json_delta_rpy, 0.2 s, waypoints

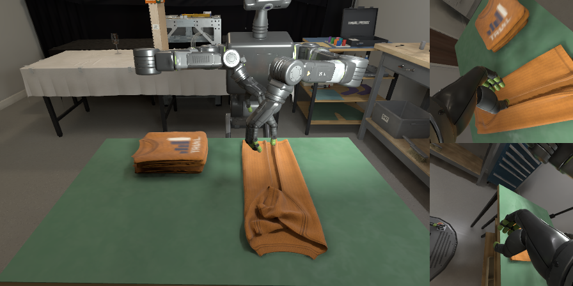R 303 -26 95, 0 3 -100, 36 93 2, 31, tips 14 24 124, 21 70 125, 4 70 125, -13 71 122, -28 73 110. L 582 -28 104, 15 29 -95, -13 95 27, 31, tips 15 -24 125, 21 -70 125, 4 -70 125, -12 -71 122, -28 -72 109. Base. Camera 1265 -152 510, -86 -4 -51, -3 100 -2

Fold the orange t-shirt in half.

{"right": {"position": {"x": 11.3, "y": -10.6, "z": -0.9}, "rotation": {"roll": 0.6, "pitch": 0.5, "yaw": -4.5}, "thumb": {"thumb_x": 0.2, "thumb_y": 0.4, "thumb_z": 0.1}, "index": {"index_x": -0.1, "index_y": -0.5, "index_z": 0.0}, "middle": {"middle_x": 0.1, "middle_y": -0.8, "middle_z": -0.1}, "ring": {"ring_x": 0.0, "ring_y": 0.1, "ring_z": 0.0}, "little": {"little_x": 0.0, "little_y": 0.2, "little_z": 0.0}}, "left": {"position": {"x": -9.7, "y": 21.7, "z": 0.6}, "rotation": {"roll": -2.9, "pitch": 0.7, "yaw": 5.0}, "grip": 0.33, "thumb": {"thumb_x": 0.2, "thumb_y": -0.5, "thumb_z": 0.0}, "index": {"index_x": -0.1, "index_y": 0.8, "index_z": 0.0}, "middle": {"middle_x": 0.0, "middle_y": -0.1, "middle_z": 0.0}, "ring": {"ring_x": 0.1, "ring_y": 0.7, "ring_z": -0.1}, "little": {"little_x": 0.1, "little_y": 0.6, "little_z": 0.0}}}
